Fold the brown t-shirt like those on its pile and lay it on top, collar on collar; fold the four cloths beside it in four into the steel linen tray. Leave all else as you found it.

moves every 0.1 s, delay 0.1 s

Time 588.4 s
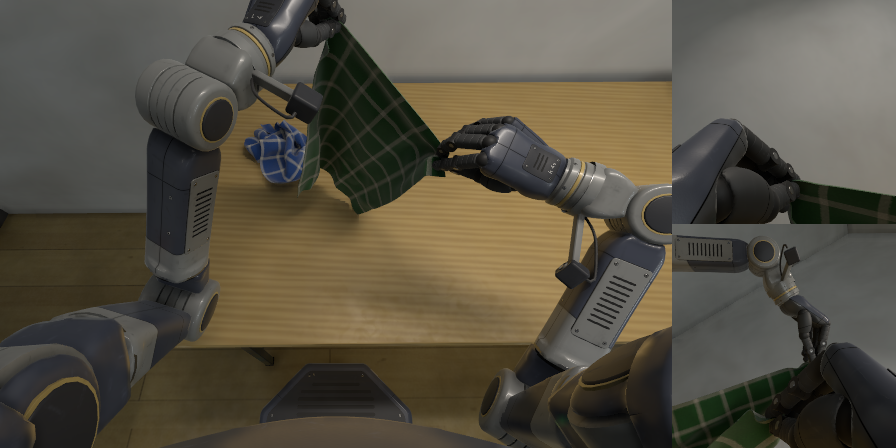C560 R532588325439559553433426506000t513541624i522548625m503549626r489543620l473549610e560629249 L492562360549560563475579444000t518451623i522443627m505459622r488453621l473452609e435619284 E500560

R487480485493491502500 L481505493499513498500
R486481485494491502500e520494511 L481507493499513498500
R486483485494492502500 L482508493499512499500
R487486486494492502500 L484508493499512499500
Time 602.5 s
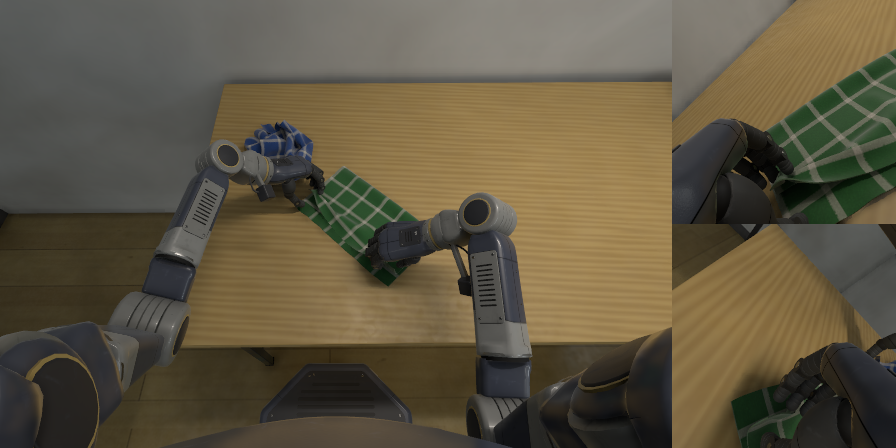C560 R523660318496599510400495502029t515525624i521569625m504569625r488569622l473571609e552630243 L480661361528596493424518438036t515479624i521428625m504428625r487427622l472425609e427622276 E500560

hold
hold
L501499499
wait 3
R498500497 L498499496
R495501494 L495499494
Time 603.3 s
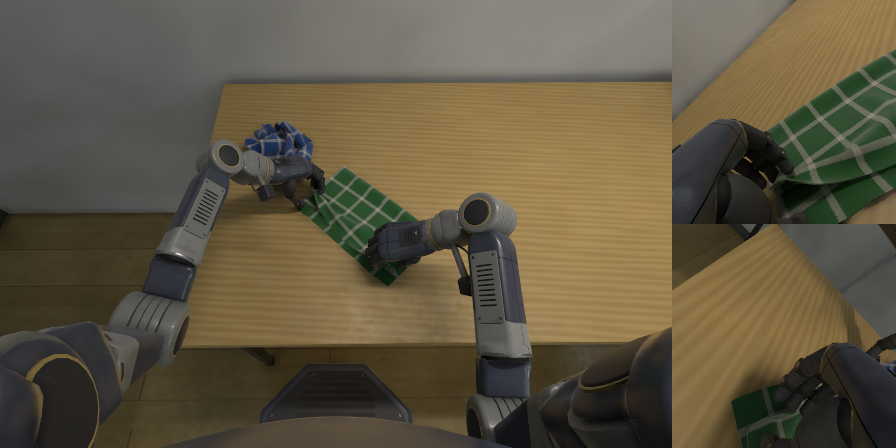C560 R523660318496599510400496502029t515525624i521569625m504569625r488569622l473571609e552630242 L480661361528596493424518438036t515479624i521428625m504428625r487427622l472425609e427622276 E500560

R492501491 L492500491
R490500489 L490499489
R489499488 L488499488
R488498487 L488498488
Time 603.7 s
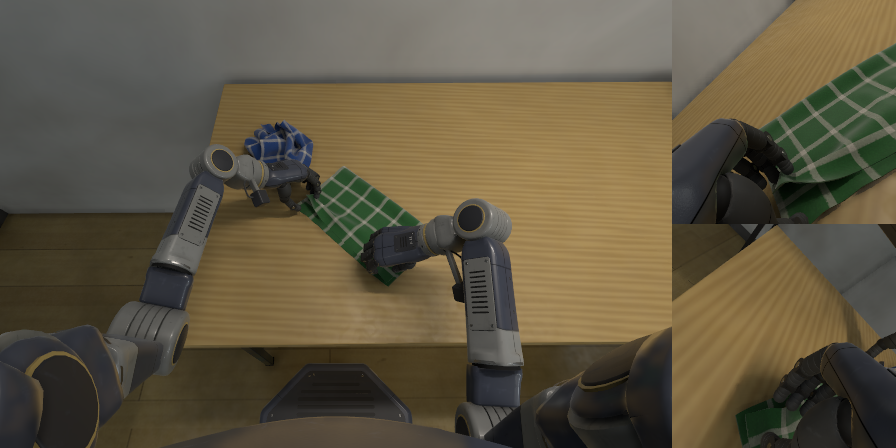C560 R520661314496599510400495502029t515525624i521569625m504569625r488569622l473571609e545630239 L476661358528596493424518438036t515479624i521428625m504428625r487427622l472425609e427624271 E500560

R488495488 L488496487
R489491489 L490492489
R493488492 L494489493
R497486495 L497487496
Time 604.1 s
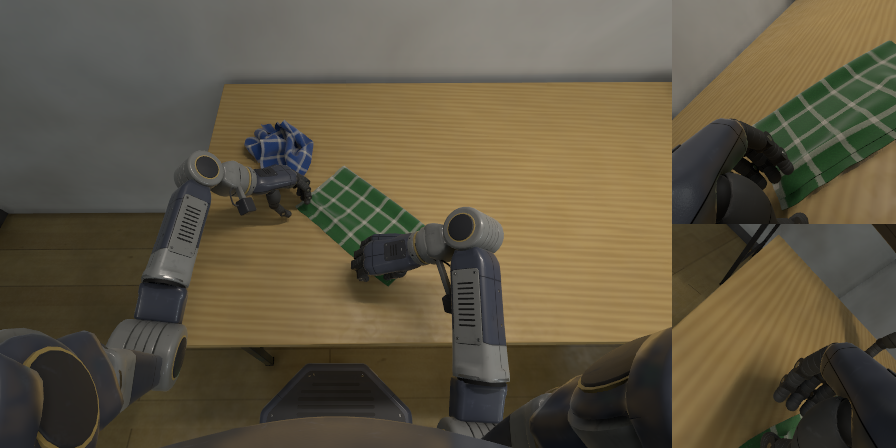C560 R515658310496599510400495502029t515525624i521569625m504569625r488569622l473571609e540629235 L471659353528596493424518438036t515479624i521428625m504428625r487427622l472425609e427626267 E500560

R499484498 L499485498
R500483499 L499483498
R500482498 L499481499
R500482498 L500481499e493497506
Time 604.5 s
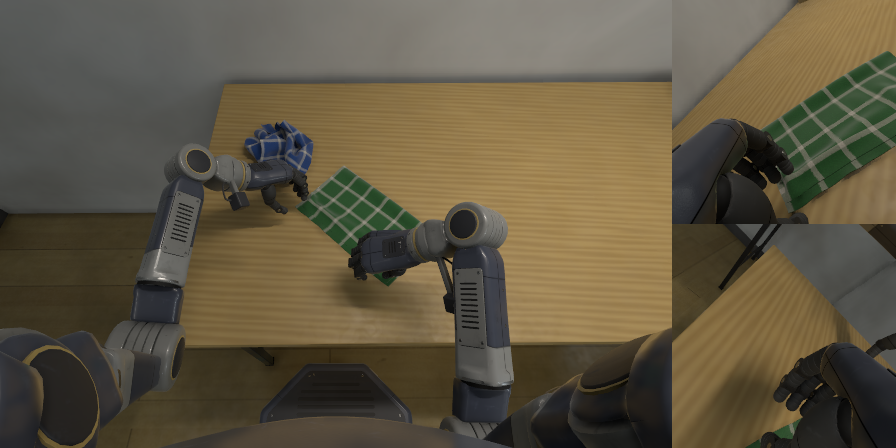C560 R514651309496599510400496502029t515525624i521569625m504569625r488569622l473571609e544630238 L470652352528596493424518438036t515479624i521428625m504428625r487427622l472425609e426625268 E500560

R499486498 L500485499
R500490499 L500489498
R500494499 L501493499
hold
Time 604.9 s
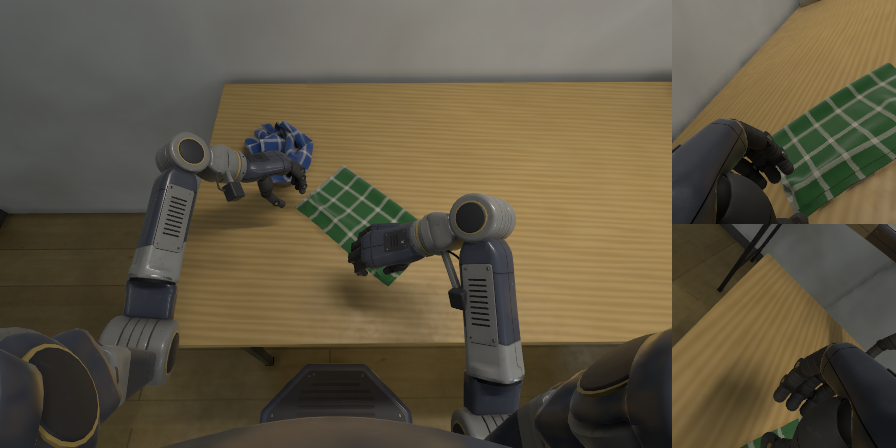C560 R514645309496599510400496502029t515525624i521569625m504569625r488569622l473571609e548630240 L470646352528596493424518438036t515479624i521428625m504428625r487427622l472425609e424624269 E500560

hold
hold
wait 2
R501500500
hold
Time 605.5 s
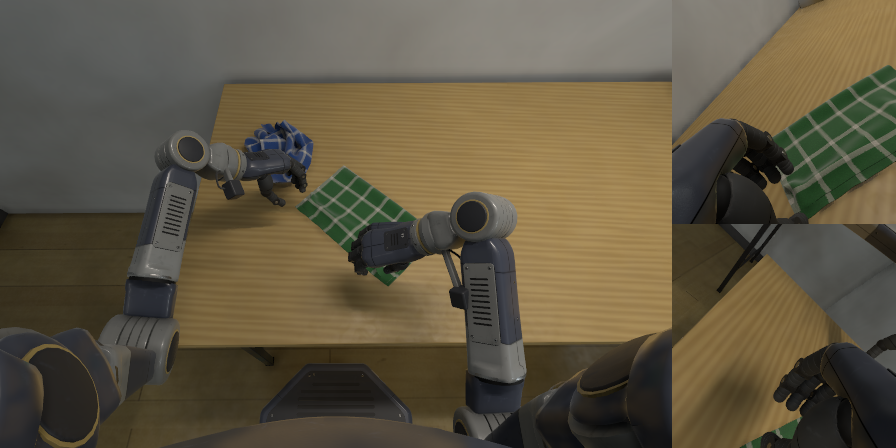C560 R514645309496599510400496502029t515525624i521569625m504569625r488569622l473571609e548630240 L471646352528596493424518438036t515479624i521428625m504428625r487427622l472425609e424624269 E500560

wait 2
Lt500501501i500498501m500501500
Lt500508501i499490502m500508496r500506498l501502500
Lt500519501i497479501m501521479r501519487l503515496
Lt500528499i495473498m502527461r502530467l506530483
Lt500526498i495478497m502519456r503526453l506533462
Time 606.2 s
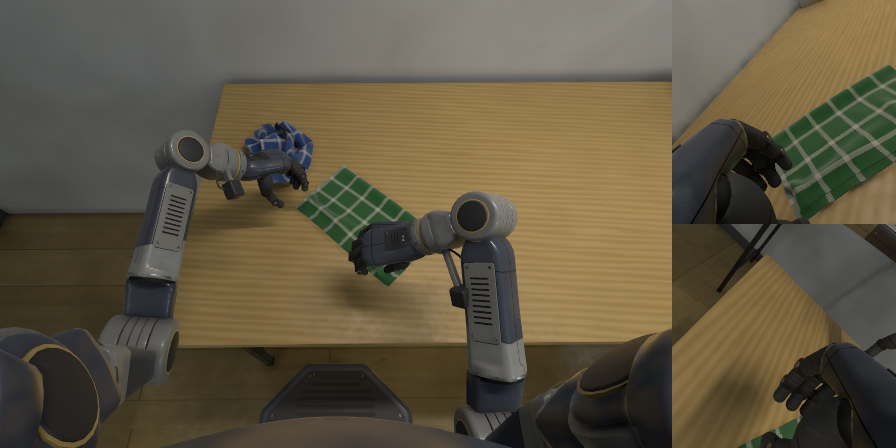C560 R514645309496599510400496502029t515525624i521569625m504569625r488569622l473571609e548630240 L471646352528596493424518438048t515491626i519412627m505444612r488441614l474434607e424624269 E500560

Li497487497m501507472r501512461l503520458
Lm500501490r501502478l501506470
Lm500500497
Ll500500496
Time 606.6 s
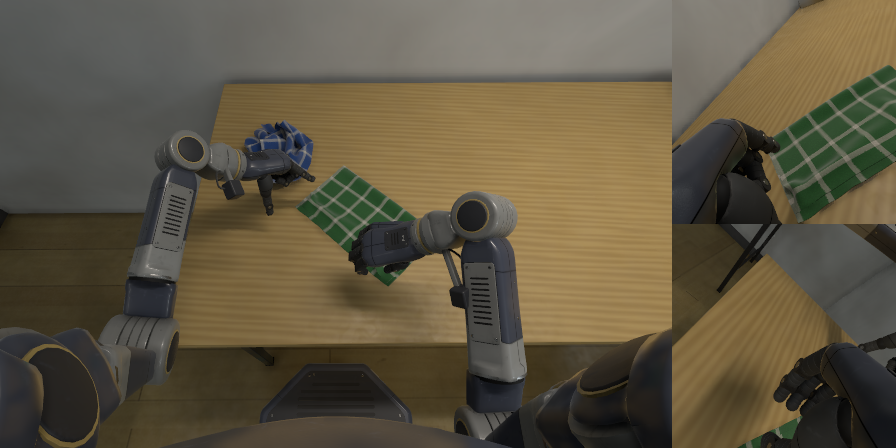C560 R514645309496599510400496502029t515525624i521569625m504569625r488569622l473571609e548630240 L471646352528596493424518438071t515512623i516397625m506457577r490460568l479461562e424624269 E500560

Rt499499501i500502501m500499500 Lr500500499
Rt499492502i499511502m500492496r500495497l500499500 Lm500500499
Rt499479502i497524502m501479477r501479484l503487495
Rt500470499i495530498m502477461r502473467l506471479
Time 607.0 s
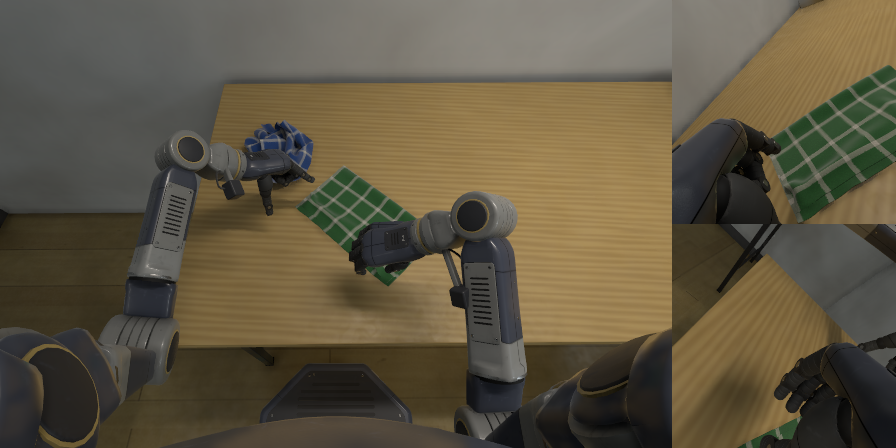C560 R514645309496599510400496502038t514517626i520581628m504558618r488561617l474567608e548630240 L471646352528596493424518438071t515512623i516397625m506456574r490460566l478462560e424624269 E500560

Rt501471497i496525496m502487460r502478454l506470461
Rm501496473r501493464l502483459
Ri499506498r500499479l500497473
Rm500499495
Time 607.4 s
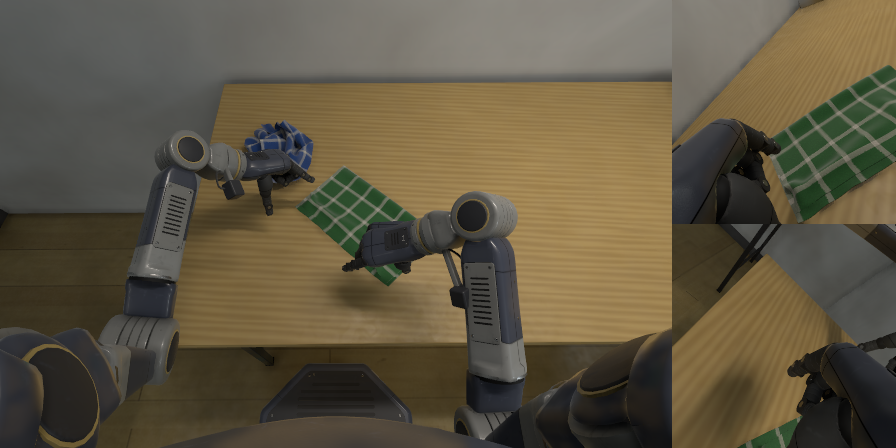C560 R514645309496599510400496502072t515488623i516606624m506544577r490541570l478538564e548630240 L471646352528596493424518438071t515512623i516397625m506456574r490460566l478462560e424624269 E500560

Rr500500498l500501497
R501499501499501500500t500507501i500494501r500500498l501500498 L500499499500499500500t500488502i499508501
R501497506t500511501i500488501 L501498499500496500500t500484502i499512501
R500496512498503501500t500513501i500488500e530498518 L502497500500493500500t500485501i500510500
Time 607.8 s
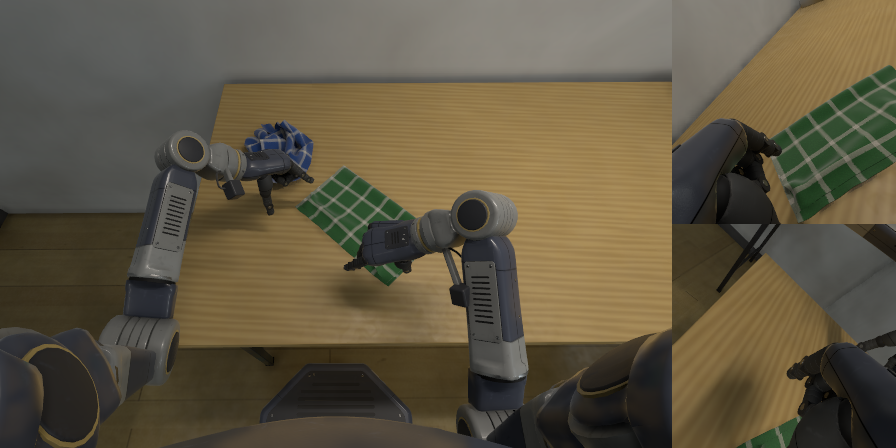C560 R514645310496599509400496503061t515494624i515597626m506544575r490540566l479539560e551630242 L471646353528596494425518436057t515503625i515405627m506456574r490460566l478462560e425625269 E500560

R500495518497505502500t500513500 L503496500499489500500t500490500
R500494523496506503500t500512500i500492499 L503495500499486500500t500491499i500506499
R498493526496507504500t500513500i500487500 L504495500499485499500t500489500i500511500
R497493528496507504500t500513500i500487500 L504496500499484499500t500489500i500512500
